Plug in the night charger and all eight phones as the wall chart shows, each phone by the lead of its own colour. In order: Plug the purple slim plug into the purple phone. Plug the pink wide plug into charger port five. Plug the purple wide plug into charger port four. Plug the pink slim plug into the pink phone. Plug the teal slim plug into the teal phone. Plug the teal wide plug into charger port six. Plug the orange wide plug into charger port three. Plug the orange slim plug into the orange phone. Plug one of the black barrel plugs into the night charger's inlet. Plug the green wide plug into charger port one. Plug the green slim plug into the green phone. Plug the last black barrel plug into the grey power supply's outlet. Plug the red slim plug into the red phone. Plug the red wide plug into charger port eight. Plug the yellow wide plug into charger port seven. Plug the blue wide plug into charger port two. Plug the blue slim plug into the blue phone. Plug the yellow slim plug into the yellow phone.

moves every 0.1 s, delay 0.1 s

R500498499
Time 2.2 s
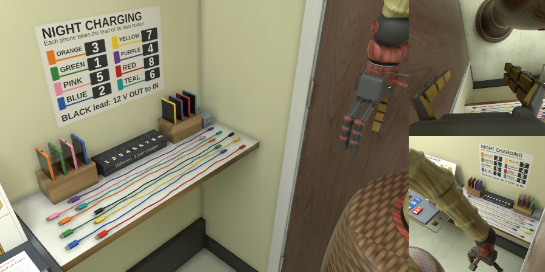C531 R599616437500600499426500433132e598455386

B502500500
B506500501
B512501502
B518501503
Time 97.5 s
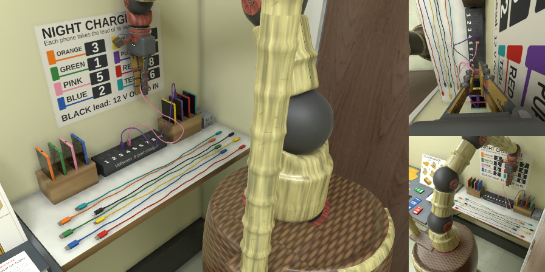C531 R446617518496600496428500569011e504495448

R460498456497500504500
R461498455497500504500
R460498456497500503500
R460498457497500503500
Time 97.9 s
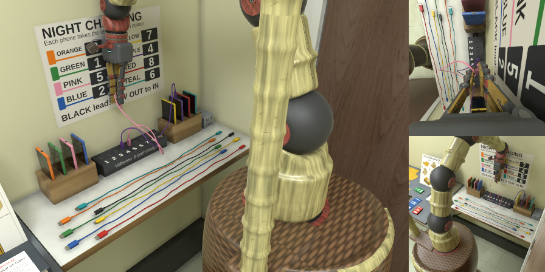C531 R430617500492599493428499569011e499494441

R460498457497500503500
R460498456497500504500
R461498456497500504500
R462500457497500504500
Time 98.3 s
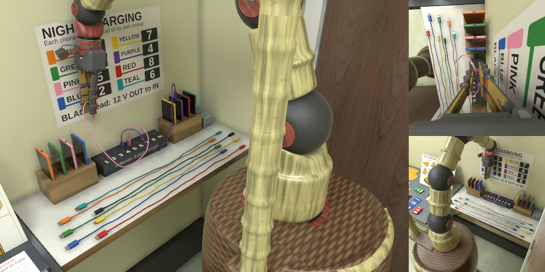C531 R413617482489599490428499569011e493494434

R464502461497500504500
R474509472
R486514485
R497512494
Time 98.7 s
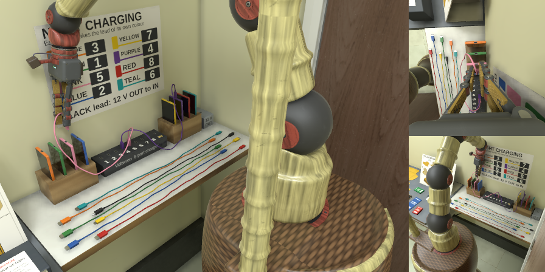C531 R400620468486598487428498569011e487495429

R501504499
hold
hold
R501498500
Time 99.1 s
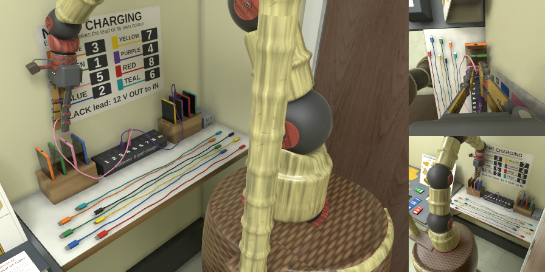C531 R400623468485598487428498569011e485497429

hold
hold
R503498501
R503498502
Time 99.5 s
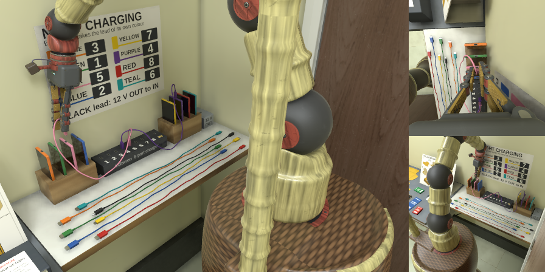C531 R399623468485598487428498569011e485497429

hold
hold
hold
R500501497502500498500
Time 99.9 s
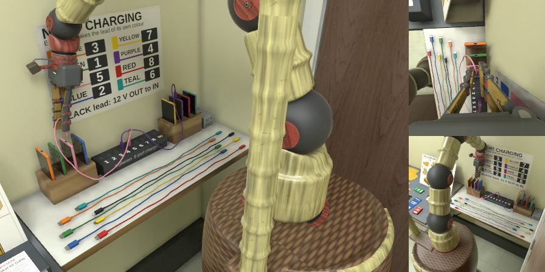C531 R400623468485598487428498569011e485497430

R498503495503500497500
R497505494505500496500
R497504495505500496500
R499505497
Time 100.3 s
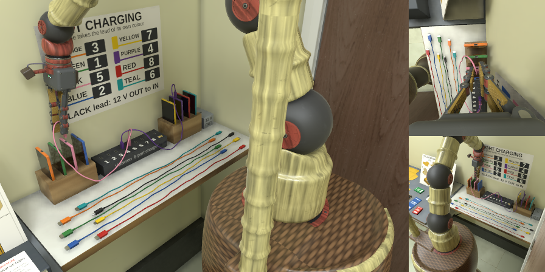C531 R399625467489599492428498569011e483498428

R501505499
R502506500
R502505500
R501506500
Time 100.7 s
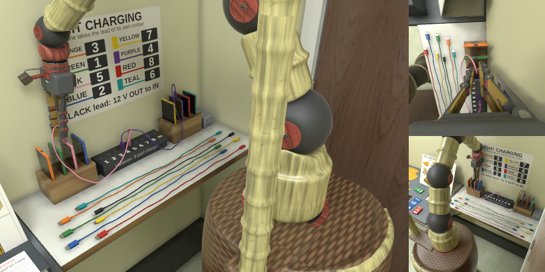C531 R398627466491599493428498569011e481499428

R501508500
hold
R502506500
hold
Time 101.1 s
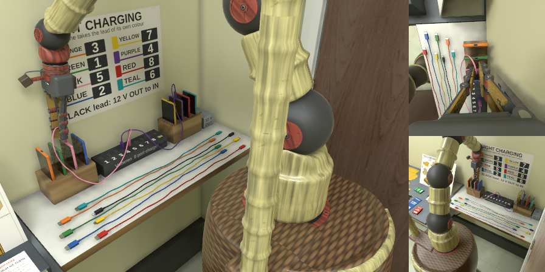C531 R398628466491599493428498569011e480500428

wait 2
R502506499
R502507499500500500514
R502504499500500500506
R502500500500500500510
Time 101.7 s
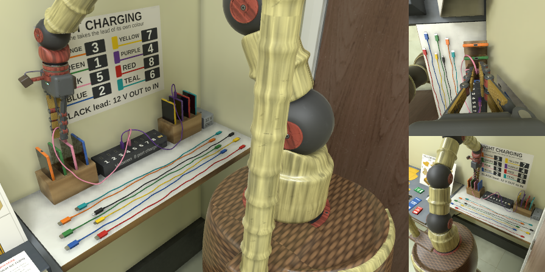C531 R398628466491599493428498569011e480500428

hold
R502500500500500500500
R502499499
hold
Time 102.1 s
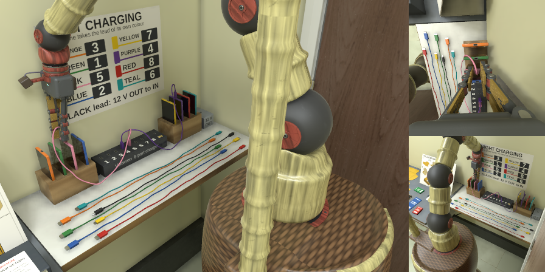C531 R398629466491599493428498569021e480500428

hold
R502495500
R501483500
R501468499
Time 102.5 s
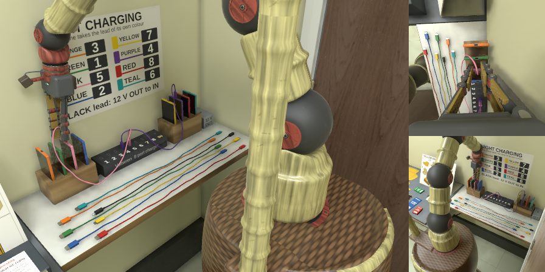C531 R398628466491599493428498569021e480500428

R504454498
R511451496
R526462492501500498500
R544481489502500495500
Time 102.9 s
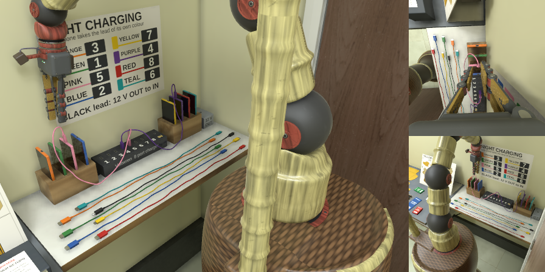C531 R400611465490599494428497569021e487493424

R554496488503500494500
R556502493504500495500
R556506502503500495500
R555510512502500496500
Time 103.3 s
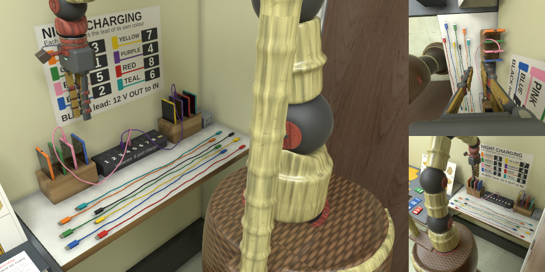C531 R421609461497600499428498569021e499484418

R550512524
R546514531500499498500
R543514536500499499500
R540515538
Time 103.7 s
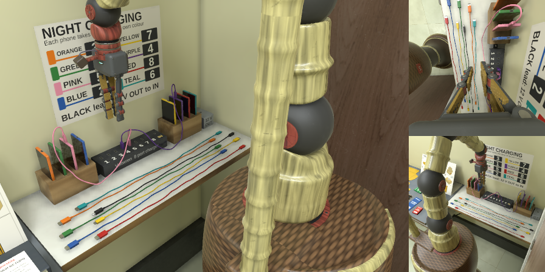C531 R440615471499600499427500569021e507482419

R540515539501499499500
R539515539
R539514539501499500500
R539514539501499500500
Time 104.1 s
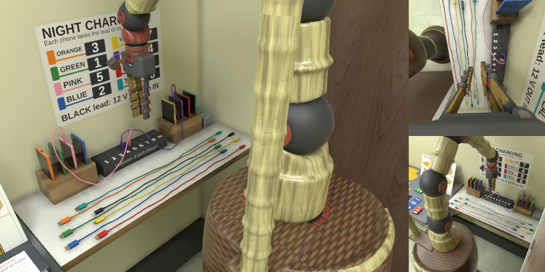C531 R455621487500600499426500568021e510484427

R540515539
R539515539501499499500
R539515539
R539515539501499499500
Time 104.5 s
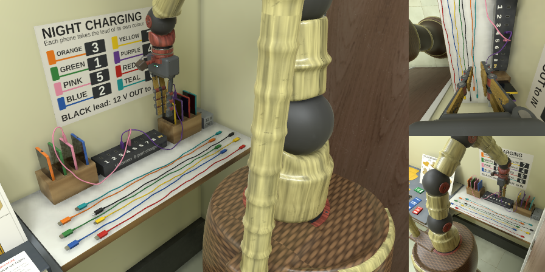C531 R471627503499600499426500567021e514487436

R539515540501499500500
R538515539
R538515539501499499500
R538515538501499499500
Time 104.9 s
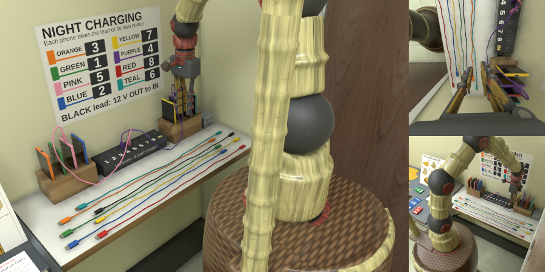C531 R486634519499600499425500566021e518492447

R538515538
R538515538501499500500
R538514539
R538515538501499499500
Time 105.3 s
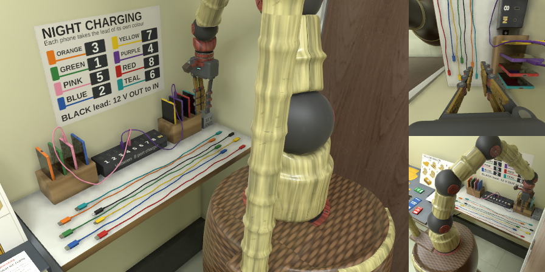C531 R501641535499600499424500565021e523499459

R534519535
R529525529501499499500
R520531519
R511535510
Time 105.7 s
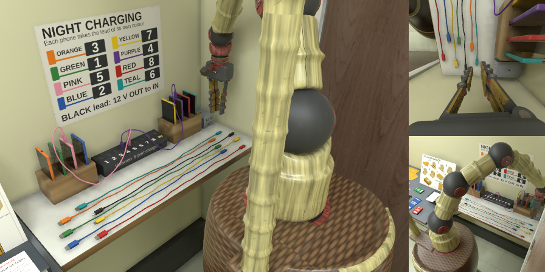C531 R514650548499600498423501564021e529509471

R504533503
R500527500
R499515499
hold
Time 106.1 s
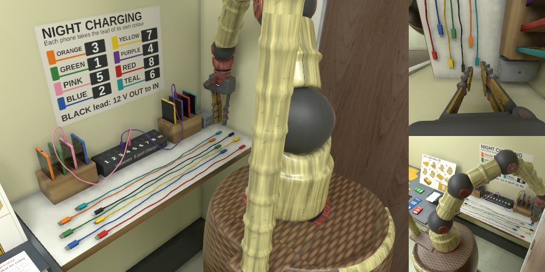C531 R516662550500600499423501564021e529518477

hold
R500498498
hold
hold
hold
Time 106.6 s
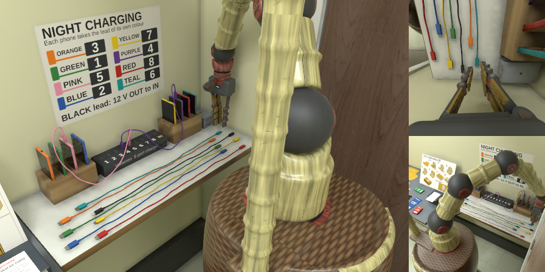C531 R516663550500600499423500564021e529518478

R499498497
hold
Re498498505
hold
hold
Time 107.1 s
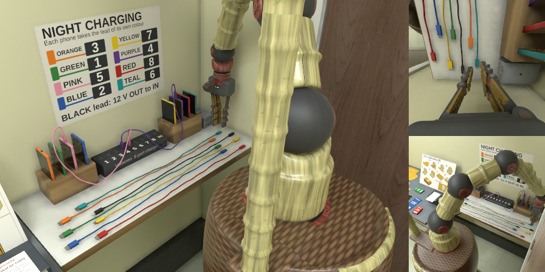C531 R516663550500600499423500564021e529518478

hold
R496504493501502500500
R491509489501503500500
R489512487500503500500
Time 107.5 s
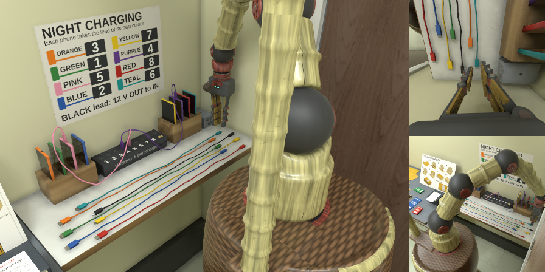C531 R515664549500600500424500565021e528518478

R492510492501503500500
R496510494
R499509497
R500508498
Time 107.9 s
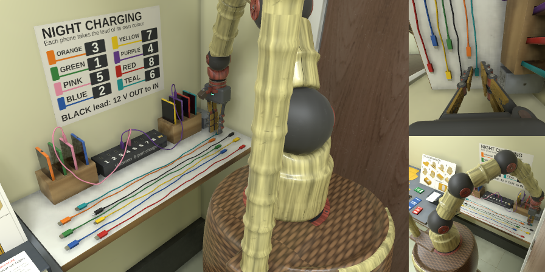C531 R512669546500600501426500568021e526520478

R500506498
R500503498
R500501499500500500490
hold
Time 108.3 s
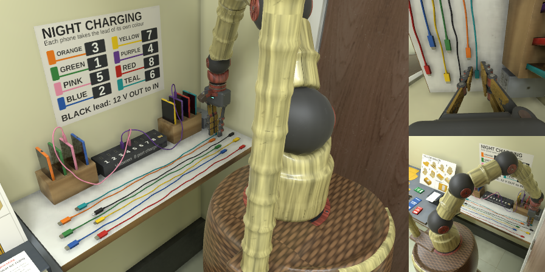C531 R512672546500600501426500568021e526521479

hold
hold
hold
R499501499501500500493
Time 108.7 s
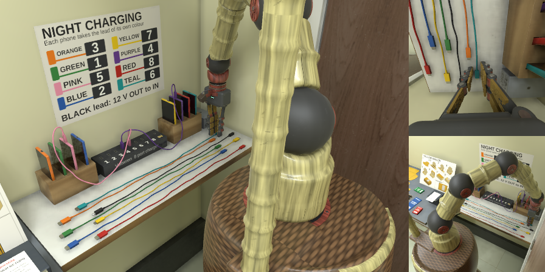C531 R512672546500600500426500568017e526522479

hold
hold
R500485498
R500469498
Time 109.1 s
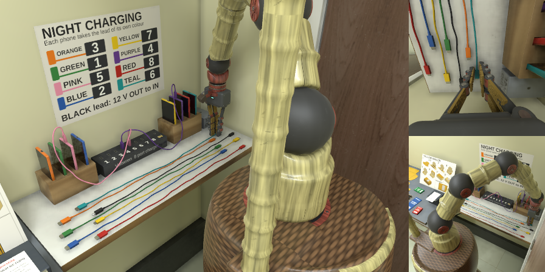C531 R512672546500600500426500568011e526522479

R500451499
R500443498
R500439499
R500439500499500500500
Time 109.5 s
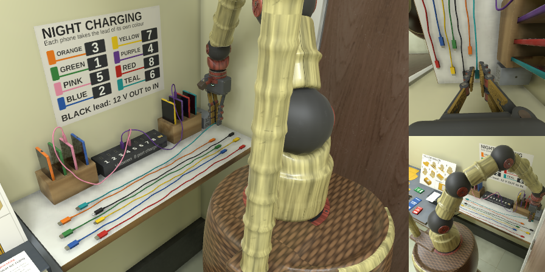C531 R512656545500600501426499568011e527511472

R500440500
R500439500
R500439498
R500438498
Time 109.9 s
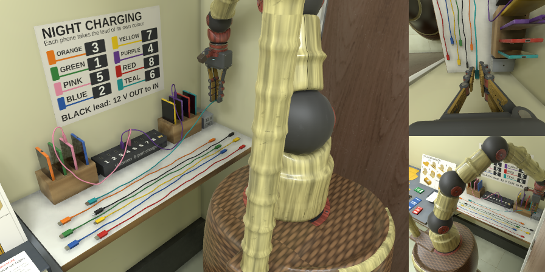C531 R512633546500600501426499568011e529499463

R500439499
R499440499
R495445495499500501500
R489454489498500502500
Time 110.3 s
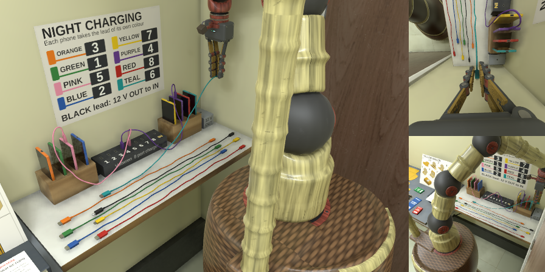C531 R512609545500600501426499568011e531490454

R478483480497500503500
R469512472495501503500
R464533467494501504500
R464535469495501504500
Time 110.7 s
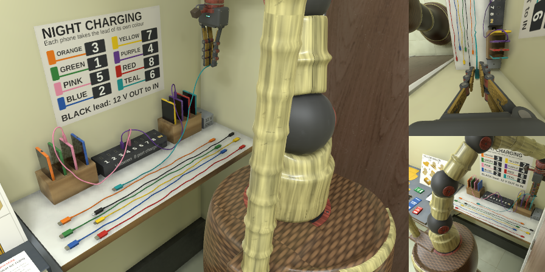C531 R504601538496600497427499568011e530487448

R465534468495500505500
R465533468496500505500
R465533467496501505500
R464533468495501505500
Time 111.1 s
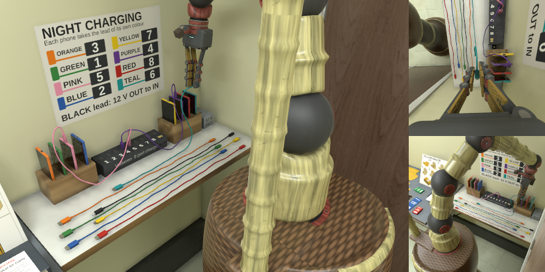C531 R489616526491599490427500568011e524489449

R462533472495501506500
R460532480495501507500
R460524496492500509500
R461516512489500511500
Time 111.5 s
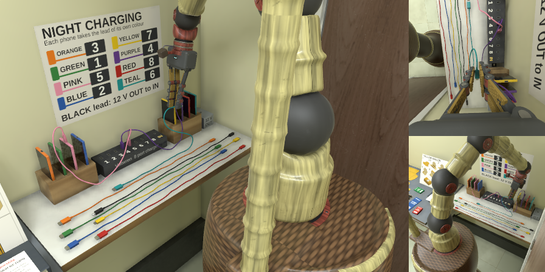C531 R474629515484597484428500569011e518495453

R464507528488500512500
R471503534489500512500
R487499536493501509500
R504499532496501506500
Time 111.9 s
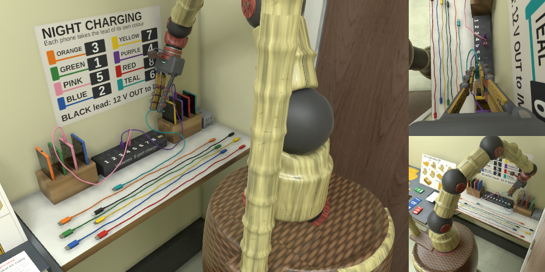C531 R459634524471590468428501569011e512509467

R512496523
R512495514
R507493507
R504492504
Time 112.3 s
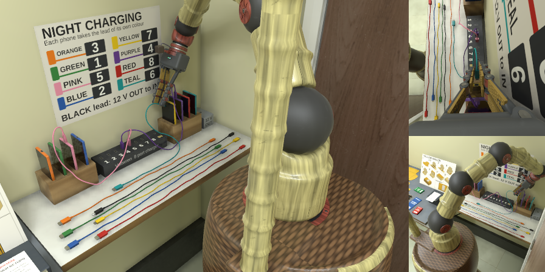C531 R462634534466587465428500569011e515515475

R503490503504500497500
R503489503507500494500
R503490502511500490500
R503492501513500487500
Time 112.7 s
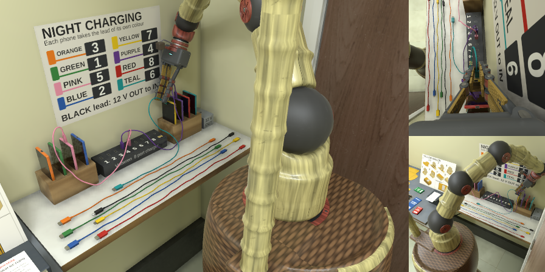C531 R463631536470590469428499569012e515513473

R502494499514500486500
R501496500514500486500
R501497500514500486500
R501498500514500487500
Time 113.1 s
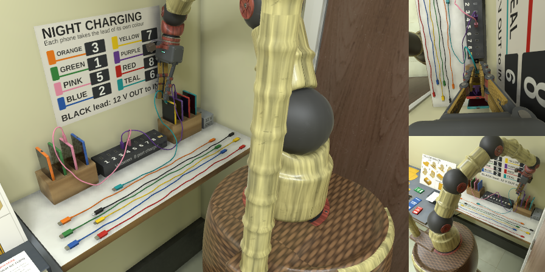C531 R464629537487598487428500569012e511506465

R500498500509500492500
R500498499504500496500
hold
hold
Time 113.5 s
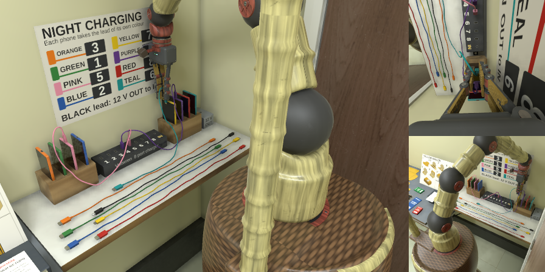C531 R464629537499600499428500569012e507503460

hold
hold
R499490496500500500494
R496481494500500500494
R496467494500500500494
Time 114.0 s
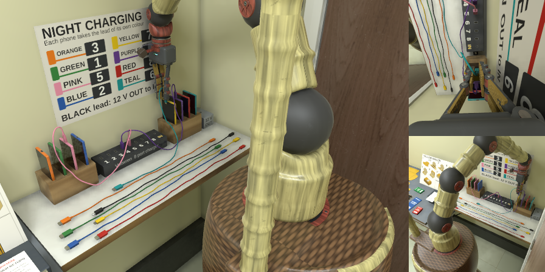C531 R464629537499600499428500569012e507502459

R499459497
R505453503
R512454510499500501500
R523467521497500503500
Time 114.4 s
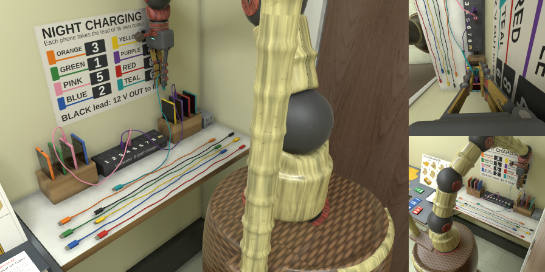C531 R463614536499600500428500569011e510496454

R531482531496500505500
R537495536495500505500
R538500536496500505500
R535508532496500505500
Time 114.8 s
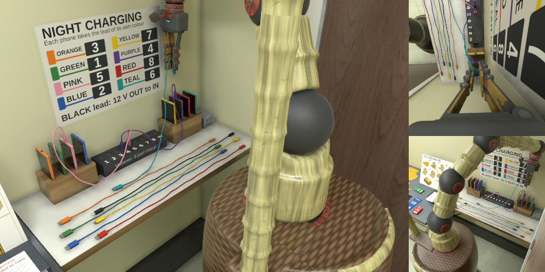C531 R474605548493600495428499569011e516498460

R530516526497500504500
R518528516
R508535506
R501534499501500500500
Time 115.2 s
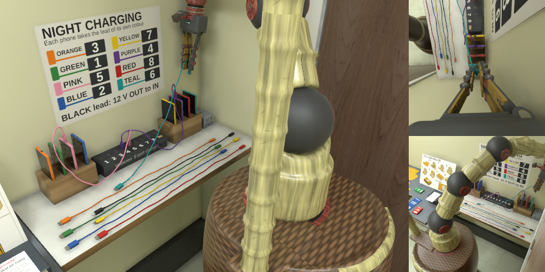C531 R486611559488599489428498569011e522506471

R500524498
R500512498
R501504498
hold
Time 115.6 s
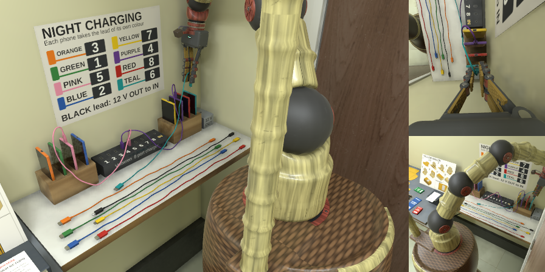C531 R486623560488599490428498569011e521510474

hold
hold
R497503496501500499500
R495507493501499498500
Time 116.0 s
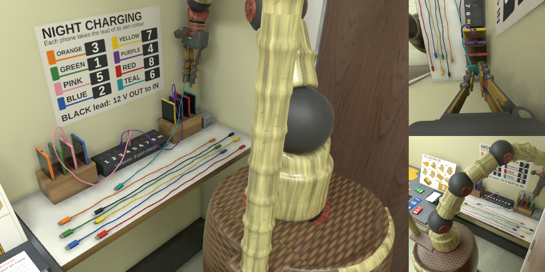C531 R487623560488599490428498569011e521510474

R496508493
R498505497
R500505499
R501506499
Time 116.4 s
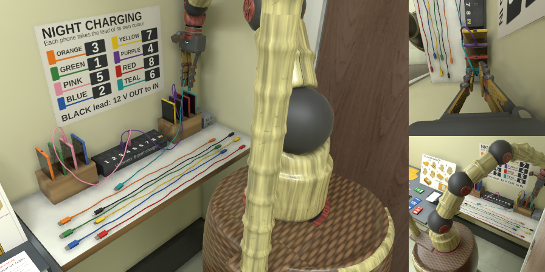C531 R485627558490599491427499569011e520510474

R501508498
R500510498
R500509498500500500500
hold
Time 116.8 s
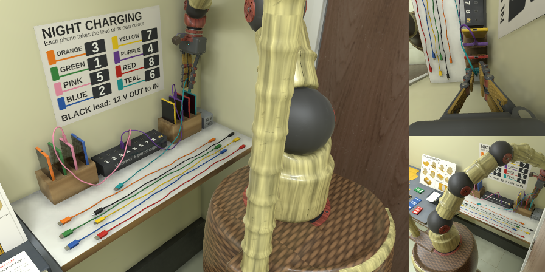C531 R485628558489599491427498569011e520512474

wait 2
R499506497
R500507497500500500515
R500504498500500500506
R500501499500500500510
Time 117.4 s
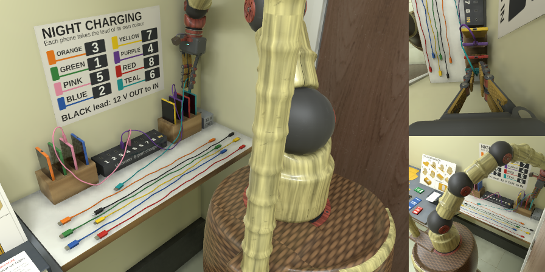C531 R485628559490599492428498569011e519512475

R500500499
R500499498500500501500
hold
hold
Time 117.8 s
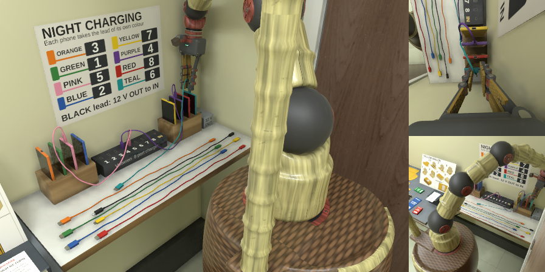C531 R485629559490599491428499569017e519512475

hold
R500496499
R499484498
R499468497
